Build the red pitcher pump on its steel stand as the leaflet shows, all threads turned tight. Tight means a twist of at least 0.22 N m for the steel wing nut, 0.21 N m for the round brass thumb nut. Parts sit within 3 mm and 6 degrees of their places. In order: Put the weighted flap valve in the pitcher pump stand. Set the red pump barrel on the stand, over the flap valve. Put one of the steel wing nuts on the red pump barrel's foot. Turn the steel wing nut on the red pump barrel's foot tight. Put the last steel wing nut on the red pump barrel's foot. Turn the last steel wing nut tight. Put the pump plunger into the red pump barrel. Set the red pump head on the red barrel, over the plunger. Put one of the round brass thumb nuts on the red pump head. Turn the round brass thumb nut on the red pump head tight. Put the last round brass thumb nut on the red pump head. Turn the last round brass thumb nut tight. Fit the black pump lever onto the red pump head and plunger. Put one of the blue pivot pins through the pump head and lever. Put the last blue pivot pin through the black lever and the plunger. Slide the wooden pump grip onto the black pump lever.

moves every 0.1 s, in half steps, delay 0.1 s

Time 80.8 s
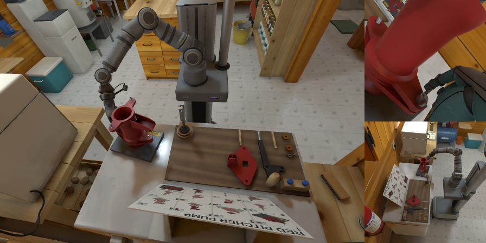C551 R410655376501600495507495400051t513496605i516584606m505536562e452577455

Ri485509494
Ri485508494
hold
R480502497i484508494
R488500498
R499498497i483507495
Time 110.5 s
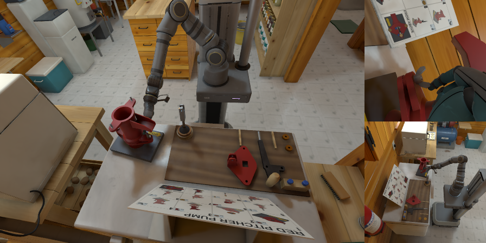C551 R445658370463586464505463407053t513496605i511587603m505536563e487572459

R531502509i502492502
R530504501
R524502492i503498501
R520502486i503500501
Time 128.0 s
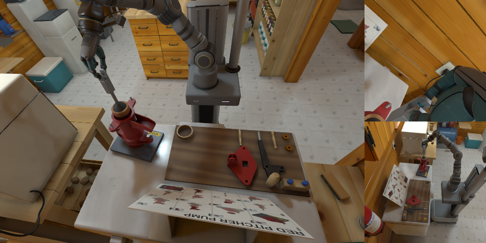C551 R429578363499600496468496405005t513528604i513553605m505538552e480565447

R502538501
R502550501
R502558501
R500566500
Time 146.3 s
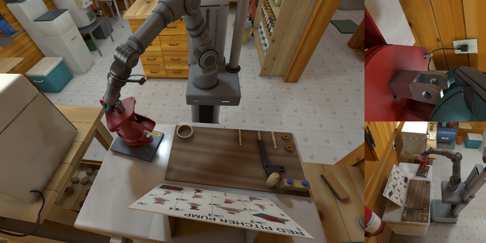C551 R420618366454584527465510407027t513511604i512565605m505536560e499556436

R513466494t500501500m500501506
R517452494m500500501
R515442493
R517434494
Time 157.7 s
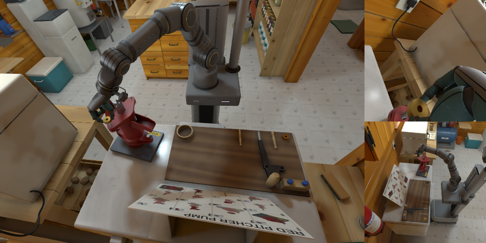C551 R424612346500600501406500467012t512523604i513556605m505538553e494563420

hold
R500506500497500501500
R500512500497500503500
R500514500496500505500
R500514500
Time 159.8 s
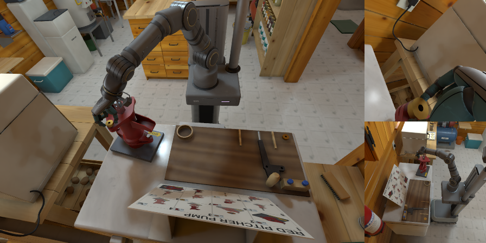C551 R424618346498600499406497467020t513517604i513562605m505538554e495563421

Rm500499506
Rm500500505
R501498498501498496500
R501498498502498494500
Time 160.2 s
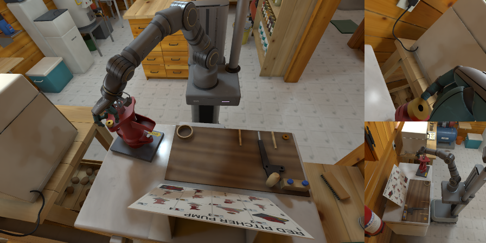C551 R424618346498600499406497467023t513514604i513564605m505536561e495563421

Rm500500501
hold
hold
R507500505
R513500511
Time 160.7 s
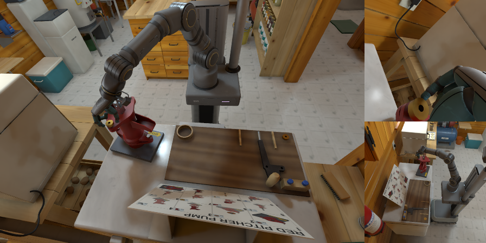C551 R424618346500600500406500466024t513514604i513564605m505536562e494563420

R514500525
R514500537
R520500537
R531500527i499497500
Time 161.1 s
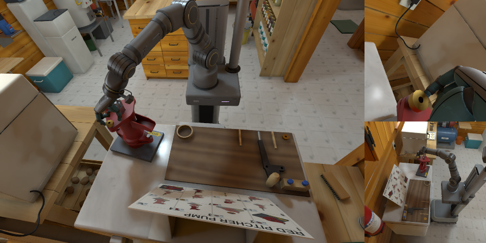C551 R426618349500600499406500466025t513514604i513567605m505536562e497561423

R538500501i499497500
R539500476i500497500
R527500457
R515500444
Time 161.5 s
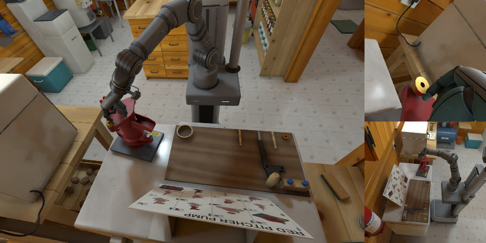C551 R431618352500600500406500467024t513514604i511565605m505536562e500559426

R494502442
R471506463i501506501
R458504497i500507501
R460500521i500505500
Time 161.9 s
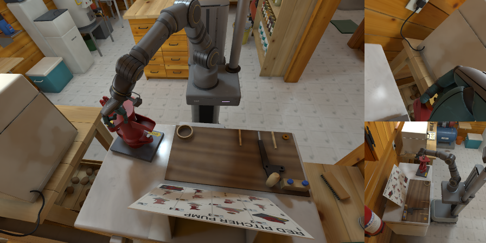C551 R432618344500600500406500466022t513514604i513561605m505536562e498561421

R471498543i499505500
R483500556i499504500
R504500551
R527500531i499496499
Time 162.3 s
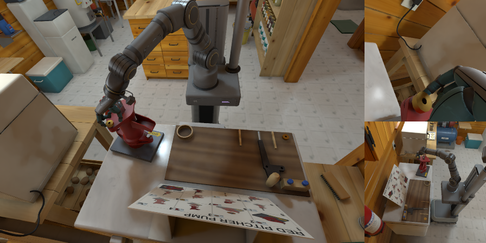C551 R426618348500600499406500466026t513514604i514570606m505536562e497561423

R538500501i499496499
R539500476i499496500
R527500457
R514500445i502496500
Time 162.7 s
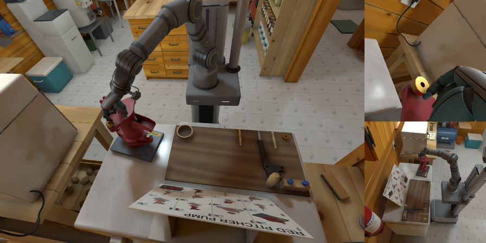C551 R431618352500600500406500467025t513514604i511567605m505536562e500559426

R498500437i502496500
R484502441
R463506486i501508502
R459502523i500506501
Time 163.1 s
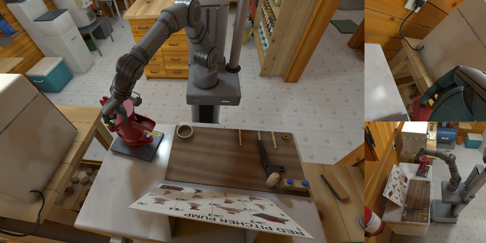C551 R432618344500600500406500467021t513514604i513559605m505536562e498561421

R473498543500500500500
R484500554
R505500549
R527500531i498495499
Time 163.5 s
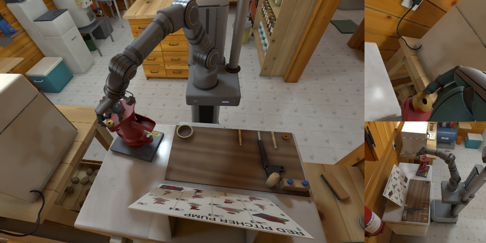C551 R426618348500600500406500466026t513514604i514570606m505536562e497561422

R537500503i499496499
R538500478i500496499
R527500457i500497500
R514500445i501497500
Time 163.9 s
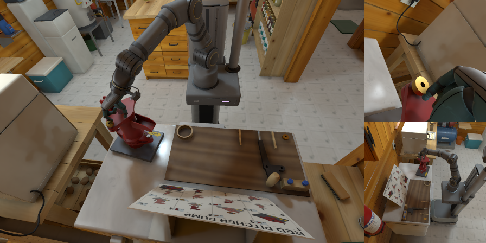C551 R431618352500600500406500467024t513514604i511565605m505536562e500559425

R494500442i501501501e473522470
R471504463i501506501
R459504495i500507501
R460502521i500506501
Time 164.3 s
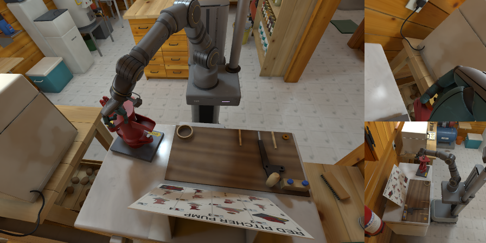C551 R432618344500600500406500466022t513514604i513560605m505536562e497562421

R471500543i499506501
R479500556
R484500549
R483500528i499496499
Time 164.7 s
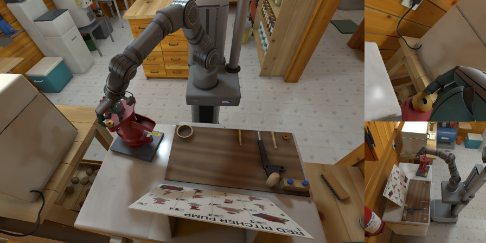C551 R426618348500600500406500466027t513514604i513570606m505536562e496561423

R483500487i500497499
R486500458
R493500457i500498500
R498500471i500499500
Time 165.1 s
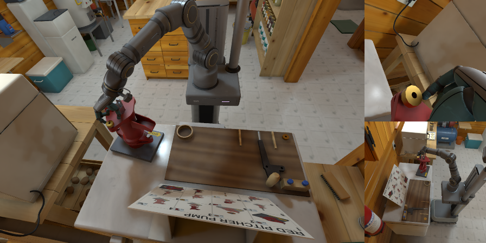C551 R424618349500600500406500466024t513514604i513566605m505536562e495562422

hold
hold
hold
R507500505
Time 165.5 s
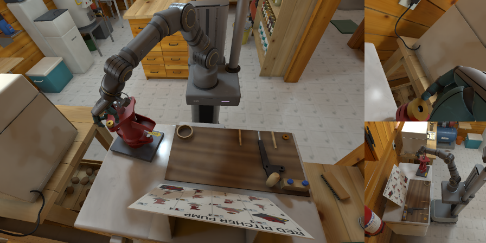C551 R424618346500600500406500466024t513514604i513565605m505536562e494563420

R515500512
R518500526
R516500536
R521500536
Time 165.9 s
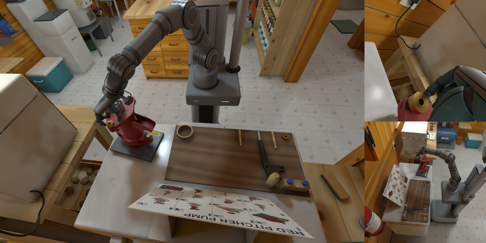C551 R426618348500600500406500466025t513514604i513567605m505536562e495562422

R531500527
R538500501i500497500
R538500478
R527500457i501497500
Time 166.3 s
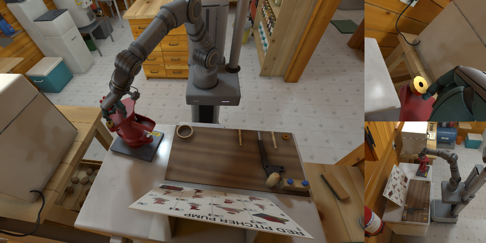C551 R430618352500600500406500467024t513514604i512565605m505536562e499559426

R515500444
R495500440
R471506463i501506501
R459504495i500507501
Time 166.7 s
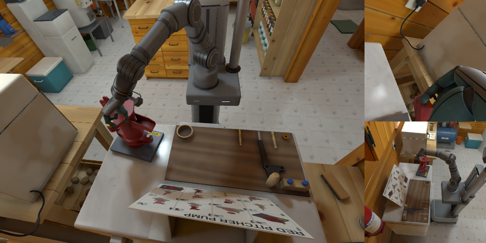C551 R433618344500600500406500467021t513514604i513559605m505536562e498561422

R462500522
R473498543i499505500
R483500556
R504500551
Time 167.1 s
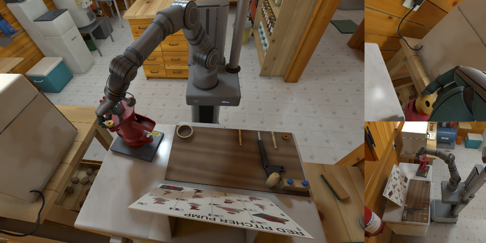C551 R427618347500600500406500466026t513514604i514570606m505536562e496562421

R525500531i499495500
R538500501
R538500478i500497500
R527500457i500497500
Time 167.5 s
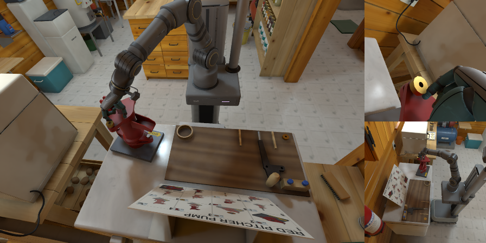C551 R430618352500600500406500467025t513514604i512567605m505536562e499559426

R514500445i502496500
R500500438i502495500
R488500440i503496500
R481500459
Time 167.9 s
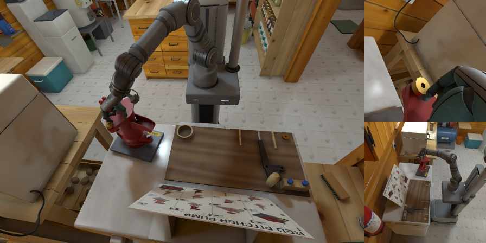C551 R430618349500600501404500471024t513514604i511564605m505536562e498561422

R477502487
R484502513
R495502524i503503500
R515502527i503497500
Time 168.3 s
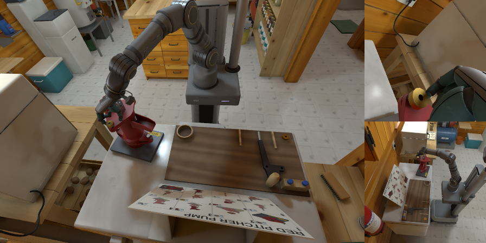C551 R426619348500600500405500468025t513514604i512567605m505536562e496562421

R528500528
R538500506i501494500
R540500479i501492500
R530500456i501492500
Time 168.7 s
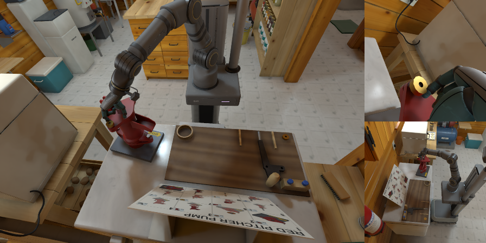C551 R430619352500600500406500467026t513514604i513568605m505536562e500559425

R518500441i502493500e480516473
R497502441i503499500
R471506463i501504500
R460502498i500505500
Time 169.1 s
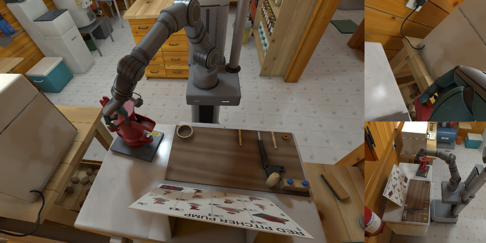C551 R432619344500600500406500467021t513514604i514559605m505536562e498561422

R464500523i499505500
R474498541
R483500556i498505501
R504500553i497499500
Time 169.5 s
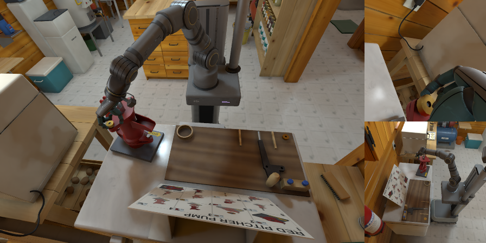C551 R427619346500600500406500466026t513514604i515569605m505536562e495562422

R525500537
R528498523i498495500
R514500518
R485500507i500498500
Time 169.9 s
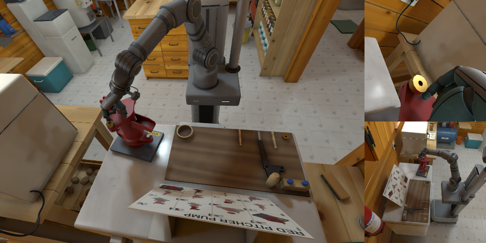C551 R430619353500600500406500466024t513514604i512565606m505536562e499559426

R457500488
R455500462i501500500
R468500443
R489500451
